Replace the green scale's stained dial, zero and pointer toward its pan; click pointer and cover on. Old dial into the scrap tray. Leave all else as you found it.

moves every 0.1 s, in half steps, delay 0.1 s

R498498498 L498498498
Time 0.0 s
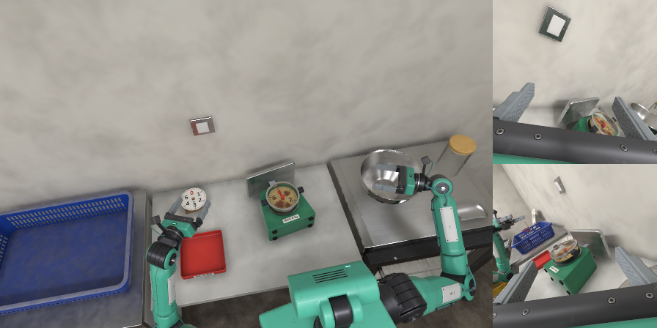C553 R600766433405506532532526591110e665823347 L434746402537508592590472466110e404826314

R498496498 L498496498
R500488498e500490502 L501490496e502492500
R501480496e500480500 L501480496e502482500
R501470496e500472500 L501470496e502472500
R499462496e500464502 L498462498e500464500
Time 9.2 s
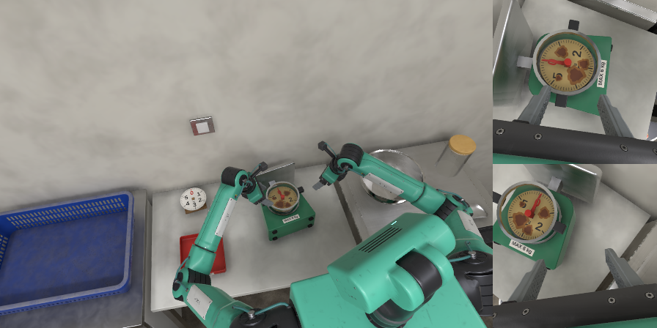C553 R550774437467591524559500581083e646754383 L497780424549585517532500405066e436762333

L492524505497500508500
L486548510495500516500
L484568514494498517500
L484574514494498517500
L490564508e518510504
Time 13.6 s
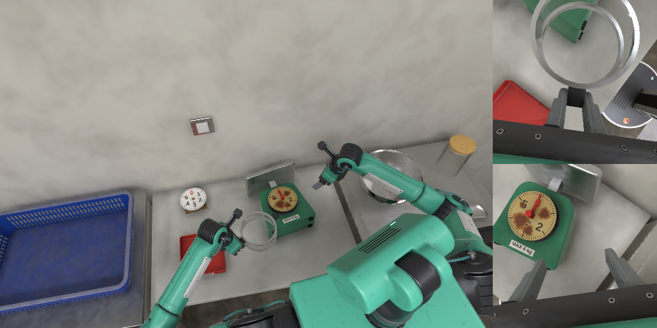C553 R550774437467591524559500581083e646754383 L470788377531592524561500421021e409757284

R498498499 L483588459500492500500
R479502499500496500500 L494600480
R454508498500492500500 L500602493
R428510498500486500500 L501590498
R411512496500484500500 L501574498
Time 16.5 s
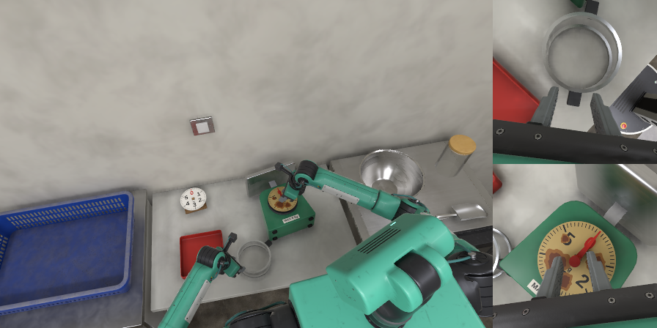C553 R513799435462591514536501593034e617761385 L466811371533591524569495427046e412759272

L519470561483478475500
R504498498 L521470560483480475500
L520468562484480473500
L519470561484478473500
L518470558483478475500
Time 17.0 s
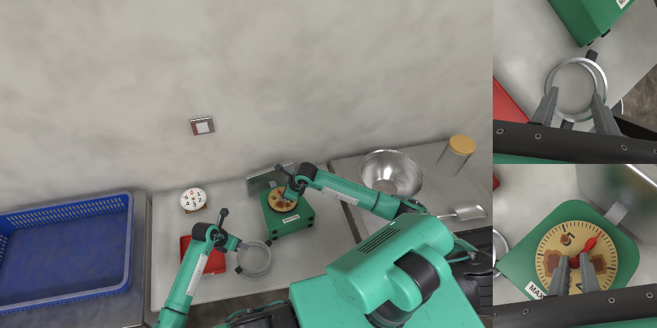C553 R513800435462591515536500593015e617761385 L471801387550585518576467444046e418767288

R504496498 L519468561483478475500
R504488498 L520468562483480475500
R504478498 L520468562484480473500
R504464498 L520468559484478473500
R504448498 L520466559484478476500
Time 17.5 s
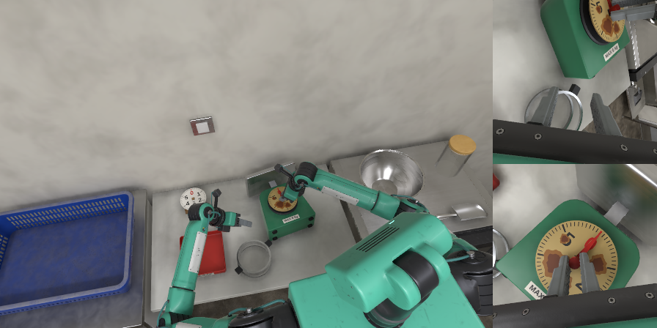C553 R513800435462591514536500593015e617761385 L475794404566573516573441467046e426770304

R502440497 L521468560484478476500e539506559
R500430500 L523472561483478475531e541508556
R500432500 L527480559483478475500
R501446498 L531484557484478473500
R502468497 L538488552484478473500
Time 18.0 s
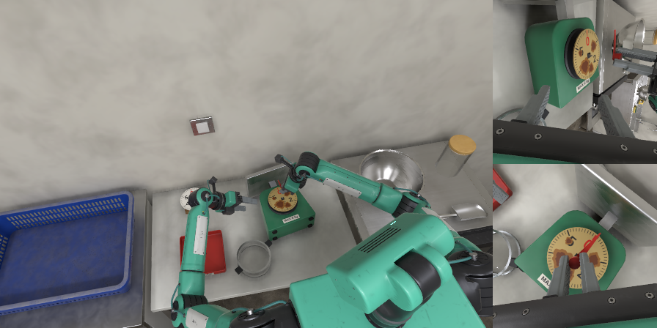C553 R513784435462591515536500593015e617756389 L481787420579559519561421492077e435772318

L544492546484480476500
L541498537488484481500
L531500526491488485500
L516498512495492492500
R499498497
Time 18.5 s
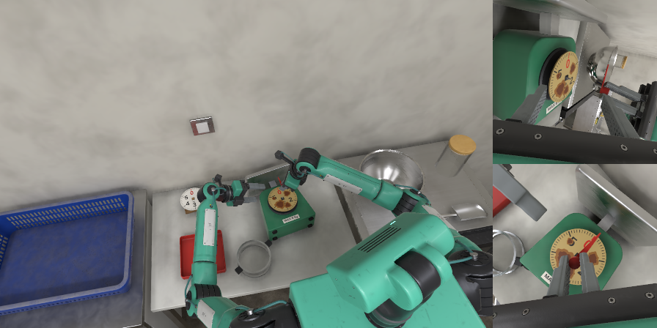C553 R513780435462591515536500593015e617754390 L490786432586545526543411512077e444774325

hold
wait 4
R501498498 L501498498
hold
hold
L509514494503500492469
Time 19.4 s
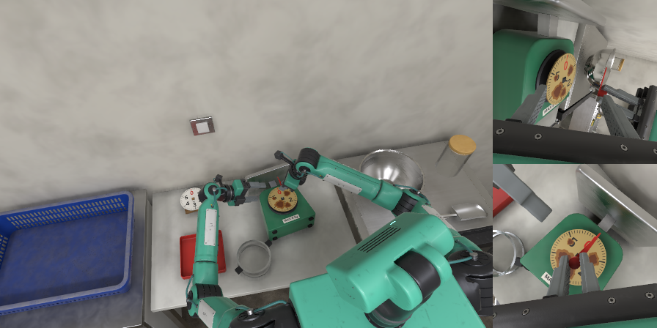C553 R513780435462591515536500593015e617754390 L491786433586544527542410513077e445774325

L516530489505500484500
L524548484506502478500
L527552484509502475500
L532540490505500480500e548524495
L538520500505500489500e539514505
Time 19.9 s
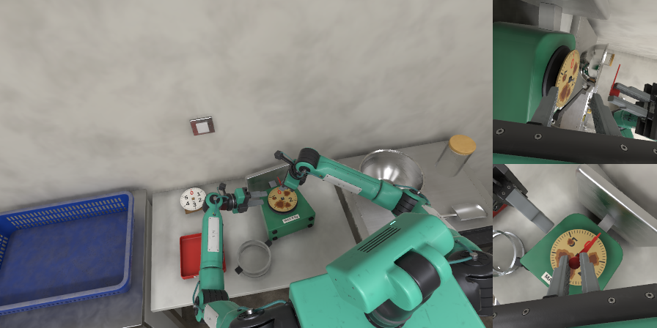C553 R513780435462591515536500593015e617754390 L495795430591530528528404509046e451779322

L539508505e528504512
L532502506
L518496504500500500500
hold
hold
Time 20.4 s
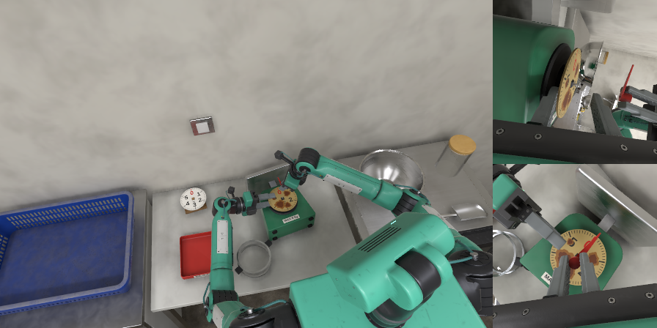C553 R513780435462591515536500593015e617754390 L503798431593524528523403507046e458782323

L500498496500500500460
L502498497500500500460
L501498498500500500464
hold
L501494498
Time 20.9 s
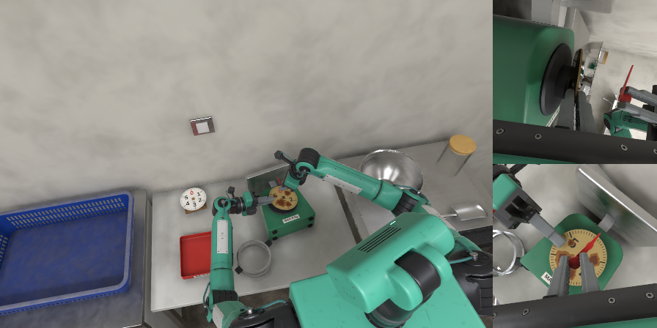C553 R513780435462591515536500593015e617754390 L503798431593524528523403507002e458782323

L502482497
L502470497
L501466498
L501468498
L501480498
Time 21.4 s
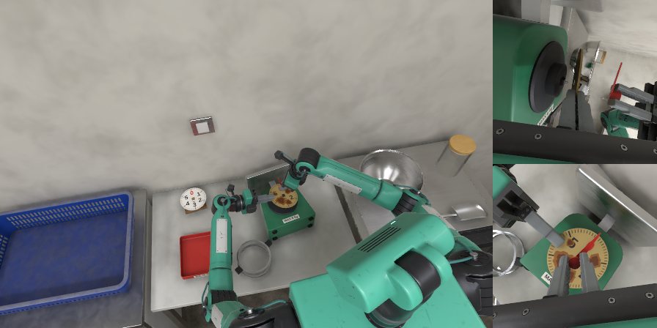C553 R513780435462591515536500593015e617754390 L503793431593524528523403507001e456781322

hold
hold
hold
L474496489499494502500
L443492479498490503500
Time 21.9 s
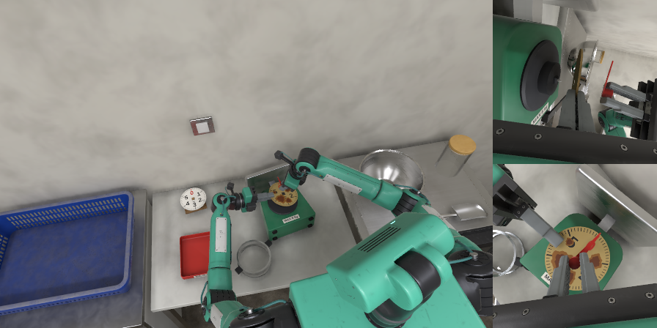C553 R513780435462591515536500593015e617754390 L503791431593524528523403507001e456781323

L416492469497486505500
L402492465497482505500e458500450
L397496457497480505500e459502441
L400502452497480505500e457500436
L405512444496482507500e459498430
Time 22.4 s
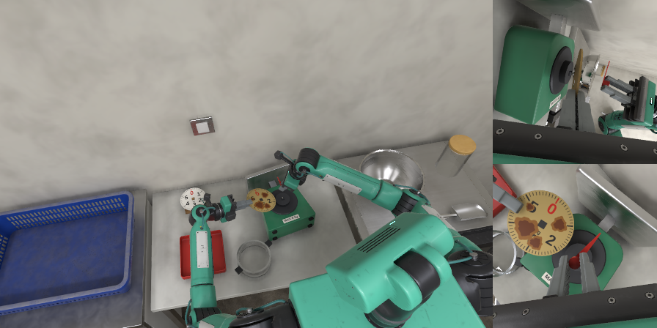C553 R513780435462591515536500593015e617754390 L478790422586530541527405514001e445782309

L411518438496482507500e466498425
L413524435494480506500e472496424
L415526433495482504500e475494423
L416526431497482505500e478492425
L416526434496482507500e483490428
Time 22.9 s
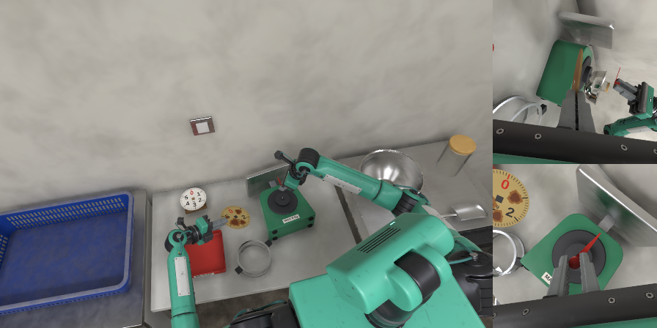C553 R513780434462591515536500593015e617754390 L453796406576537554529407523001e435781288

L417526432496482507500e485488429
L417528432496482507500e487488433
L419532433496482507500e493488439
L426538440496484507500e498490450
L448552458497488505500
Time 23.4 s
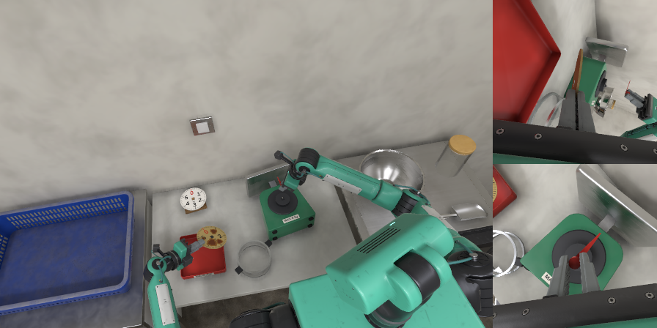C553 R512780435462591515536500593015e617754390 L430804388563544564530410532001e432778268

L471566475499492502500
L490564489
L499554497499500502540
L503530499499500502540
L504508498500500500537
